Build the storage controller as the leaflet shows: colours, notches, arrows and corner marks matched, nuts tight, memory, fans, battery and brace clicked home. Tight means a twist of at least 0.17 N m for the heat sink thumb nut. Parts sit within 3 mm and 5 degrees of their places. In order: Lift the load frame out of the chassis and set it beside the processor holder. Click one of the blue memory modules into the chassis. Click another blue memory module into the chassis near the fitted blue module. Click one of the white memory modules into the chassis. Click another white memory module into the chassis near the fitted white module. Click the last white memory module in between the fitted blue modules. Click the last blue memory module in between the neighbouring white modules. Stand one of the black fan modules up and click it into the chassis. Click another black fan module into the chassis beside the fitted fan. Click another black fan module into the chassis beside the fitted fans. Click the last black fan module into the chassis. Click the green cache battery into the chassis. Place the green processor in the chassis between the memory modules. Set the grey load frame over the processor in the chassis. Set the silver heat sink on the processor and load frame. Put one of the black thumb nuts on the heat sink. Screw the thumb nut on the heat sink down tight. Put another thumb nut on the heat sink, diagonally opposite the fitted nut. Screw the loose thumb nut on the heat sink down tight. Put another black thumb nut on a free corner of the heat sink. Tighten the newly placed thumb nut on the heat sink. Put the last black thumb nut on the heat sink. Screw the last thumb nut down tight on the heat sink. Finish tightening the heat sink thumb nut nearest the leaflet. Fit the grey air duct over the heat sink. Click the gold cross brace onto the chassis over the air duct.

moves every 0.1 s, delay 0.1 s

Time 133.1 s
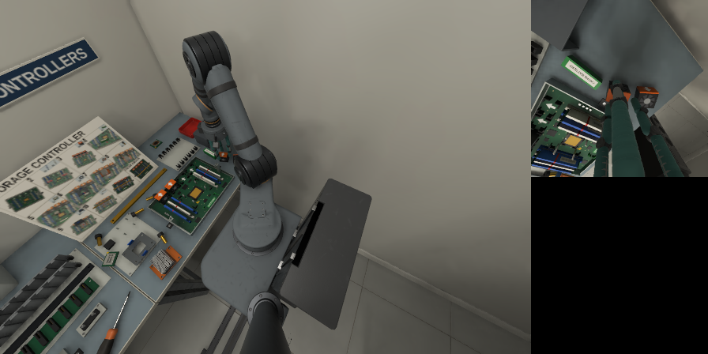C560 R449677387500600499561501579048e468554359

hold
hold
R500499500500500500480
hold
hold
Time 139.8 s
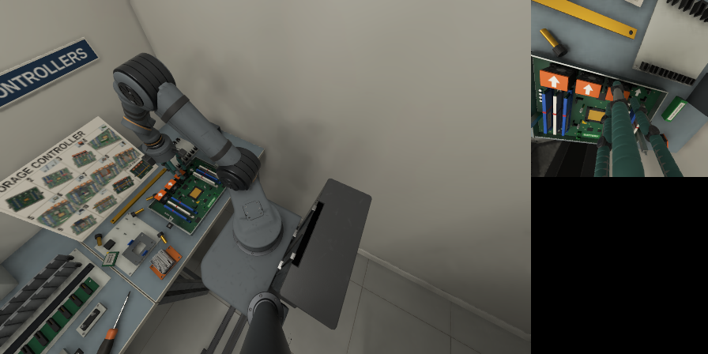C560 R402671358501600500449501586047e440555340

R529475515498493500500
R544486523496489500500
R552495527495487501500
R553499528495487501500
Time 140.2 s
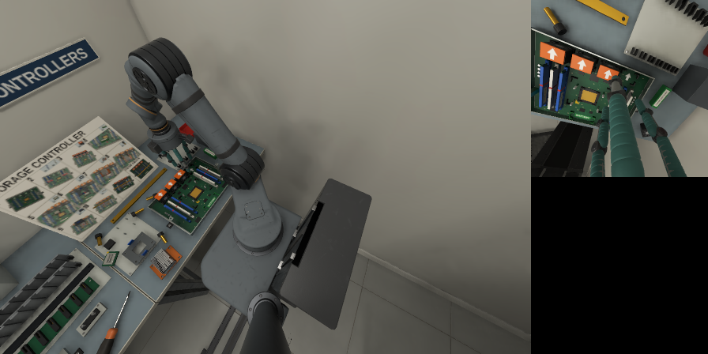C560 R417662366500600496438503578067e456550344

R554500527495487500500
R554501527495486501500
R554501527495486501500
R554501528496487501500
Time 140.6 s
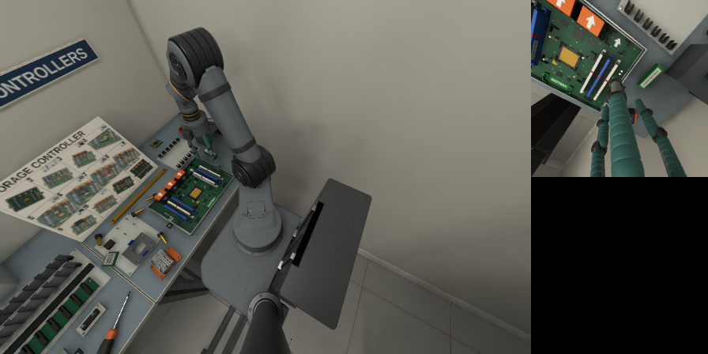C560 R441662378500599489423507564067e471550353

R551504527496487502500
R547510525496488502500
R535522518498491501500
R519531510499495500500
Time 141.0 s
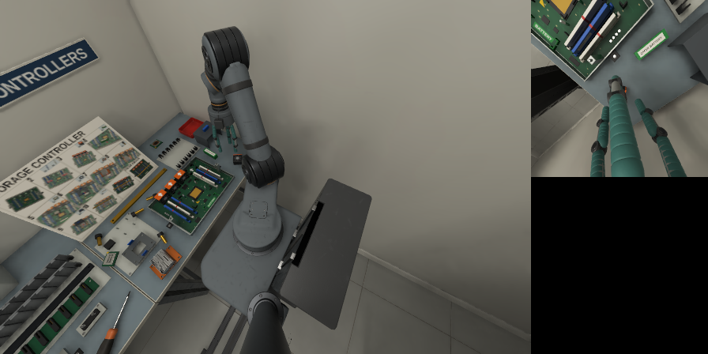C560 R463665389500598482413508548067e482555363

R507528504
R501519501
R500509499
hold
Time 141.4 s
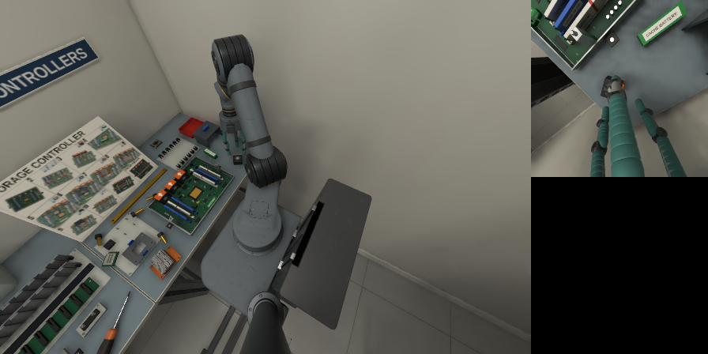C560 R466676390501598481411509546067e481559368

hold
hold
hold
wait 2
R500507500501499500500
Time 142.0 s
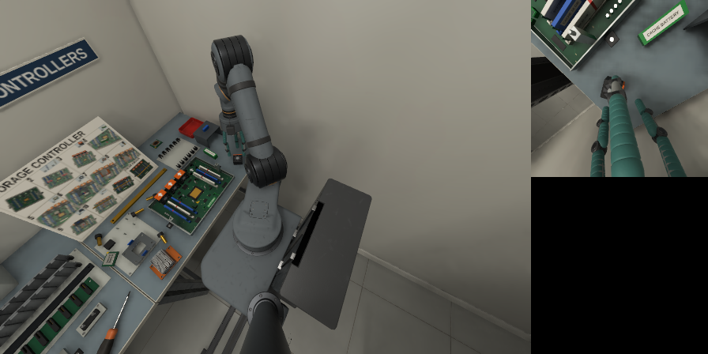C560 R466676390501598482411509546067e481559368

R500514499
R501516498501500500500
R501514499
R501508499501500500500
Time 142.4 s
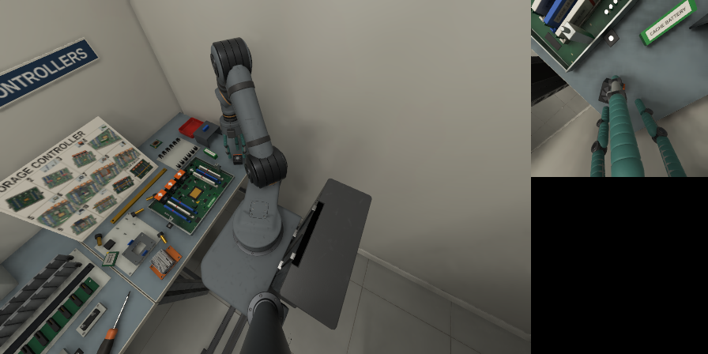C560 R466682390501599483411508545067e480562370

R500502500501500500480
R500500500
R500501500
hold
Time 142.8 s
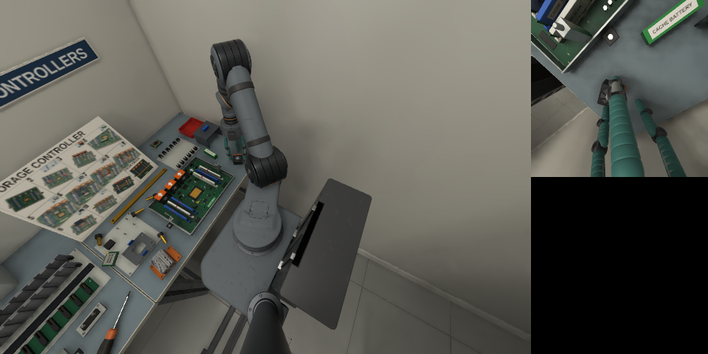C560 R466683390501599484411508545063e480562370

hold
hold
hold
hold
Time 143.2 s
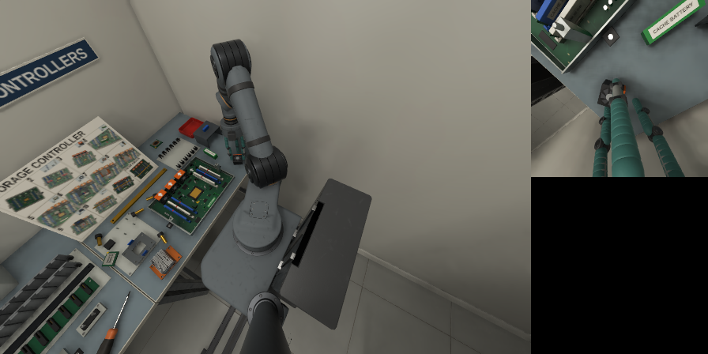C560 R466683390501599484411508545054e479562371

hold
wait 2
R500494500
R500488500501501499500
R499482501503507494500e497490487
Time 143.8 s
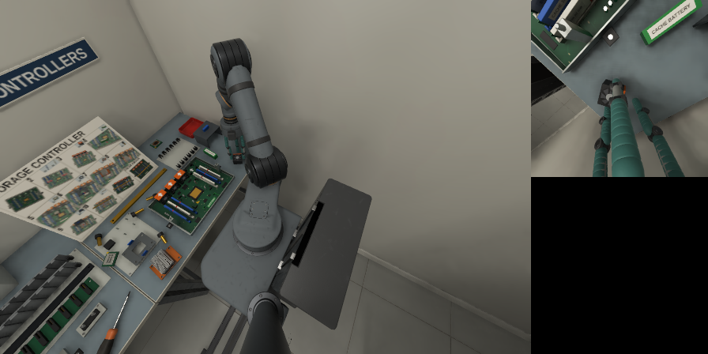C560 R466681390501599485411508545054e480561370

R497479503506514488500
R496486504511520482500
R494495505515525479500
R493499506518526479500
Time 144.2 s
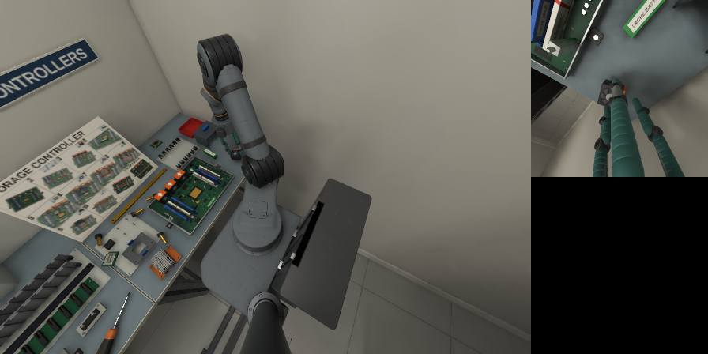C560 R465674391521598496432517571054e470557363

R493499507520526480500
R494499507523525481500
R493498507525524482500
R492498506527523484500
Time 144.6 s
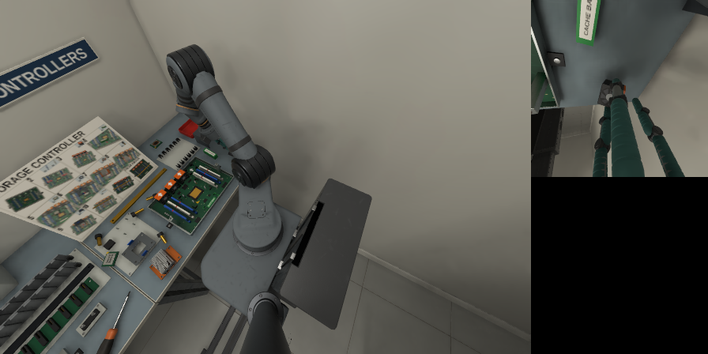C560 R462674394546588511464508593054e456561360

R492499505528522485500
R493499505529519486500e462534493
R493500505528516488500e465536494
R496505502518510493500
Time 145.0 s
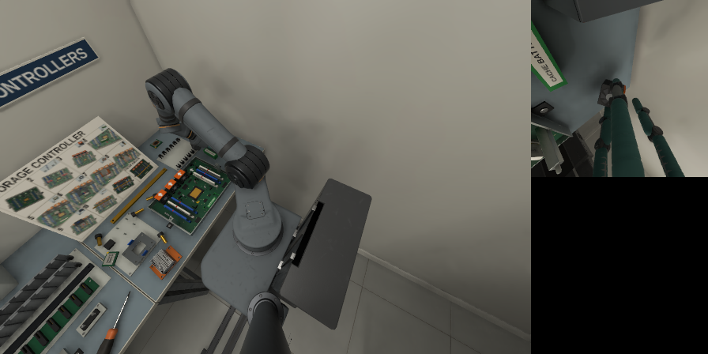C560 R459674396569568525493472596054e438574358

R498510500508504498500
R500511500
R499509500
R496507499
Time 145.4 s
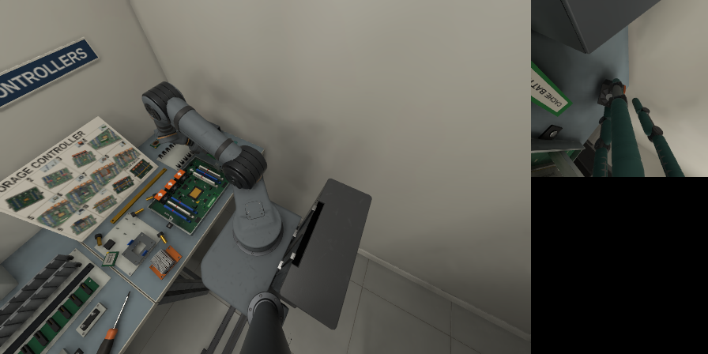C560 R458678397573562529498460592054e430583358

R493506497
R491508497
R491509497
R495508498
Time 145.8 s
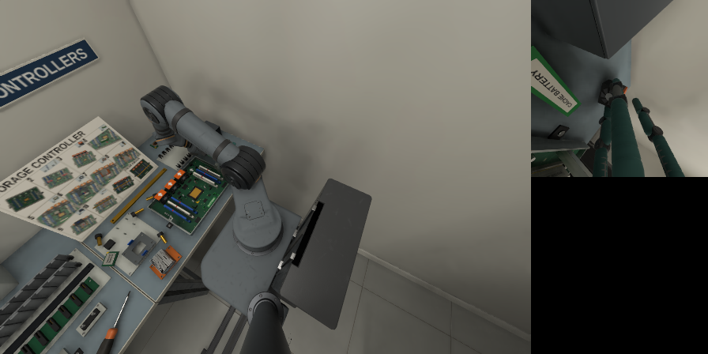C560 R455679396574560529497460591054e428585357

hold
hold
hold
R500504500499500501510
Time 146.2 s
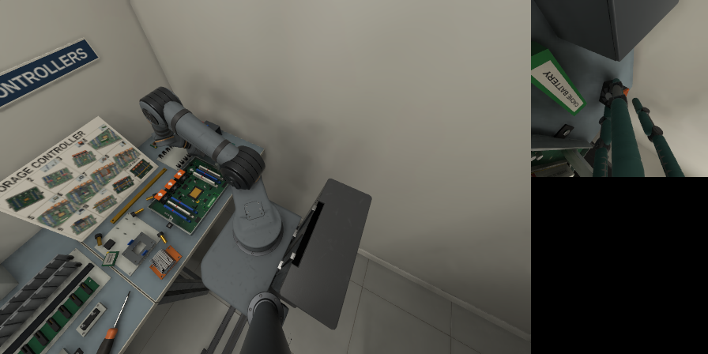C560 R455679396574561529497460591053e427586357

hold
hold
R501500500
hold
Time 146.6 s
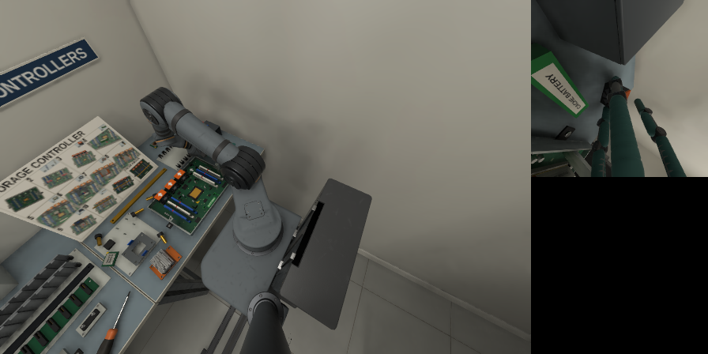C560 R455680395573562529498460592064e428586357

hold
hold
hold
R500494500
R500487500
